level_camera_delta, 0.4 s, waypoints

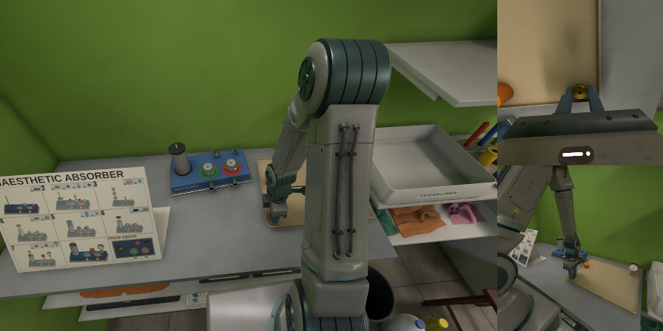R 89 703 415, 0 100 0, 9 0 -100, 28. Base. Camera 723, 0 73 68, 100 0 0

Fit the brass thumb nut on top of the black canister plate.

R500496501500500500472 B500500500
